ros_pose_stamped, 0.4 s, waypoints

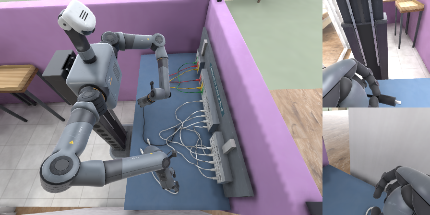R 444 -482 143, 40 11 -91, 9 -99 -8, 6, tips 17 31 108, 25 62 109, 6 44 75, -13 40 66. L 245 59 75, -3 46 -89, 93 33 14, 0, tips 14 -37 106, 24 -51 109, 6 -45 64, -14 -42 57. Base. Camera 403 -569 984, -3 53 -85, 100 -1 -4
right_pose: {position: {x: 0.4437, y: -0.4819, z: 0.1426}, orientation: {x: -0.976, y: -0.036, z: -0.208, w: 0.047}}
right_gripper: {position: 0.0060}
right_thumb: {thumb_x: 0.0173, thumb_y: 0.0306, thumb_z: 0.1077}
right_index: {index_x: 0.0253, index_y: 0.0621, index_z: 0.1088}
right_middle: {middle_x: 0.0056, middle_y: 0.0441, middle_z: 0.0747}
right_ring: {ring_x: -0.0131, ring_y: 0.0399, ring_z: 0.0662}
left_pose: {position: {x: 0.2446, y: 0.0590, z: 0.0747}, orientation: {x: -0.548, y: -0.802, z: -0.187, w: 0.146}}
left_gripper: {position: 0.0000}
left_thumb: {thumb_x: 0.0143, thumb_y: -0.0369, thumb_z: 0.1065}
left_index: {index_x: 0.0243, index_y: -0.0506, index_z: 0.1085}
left_middle: {middle_x: 0.0056, middle_y: -0.0447, middle_z: 0.0637}
left_ring: {ring_x: -0.0135, ring_y: -0.0423, ring_z: 0.0566}
base: {forward: 0.0000, left: 0.0000, turn_left: 0.000}

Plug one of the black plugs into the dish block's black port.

right_pose: {position: {x: 0.4436, y: -0.4823, z: 0.1424}, orientation: {x: -0.976, y: -0.036, z: -0.207, w: 0.047}}
right_gripper: {position: 0.0058}
right_thumb: {thumb_x: 0.0172, thumb_y: 0.0303, thumb_z: 0.1076}
right_index: {index_x: 0.0251, index_y: 0.0626, index_z: 0.1085}
right_middle: {middle_x: 0.0056, middle_y: 0.0435, middle_z: 0.0741}
right_ring: {ring_x: -0.0133, ring_y: 0.0397, ring_z: 0.0660}
left_pose: {position: {x: 0.2498, y: 0.1642, z: 0.0876}, orientation: {x: -0.614, y: -0.736, z: -0.248, w: 0.140}}
left_gripper: {position: 0.0001}
left_thumb: {thumb_x: 0.0193, thumb_y: -0.0508, thumb_z: 0.0996}
left_index: {index_x: 0.0233, index_y: -0.0372, index_z: 0.0985}
left_middle: {middle_x: 0.0056, middle_y: -0.0448, middle_z: 0.0637}
left_ring: {ring_x: -0.0134, ring_y: -0.0421, ring_z: 0.0568}
base: {forward: -0.0001, left: 0.0000, turn_left: 0.000}
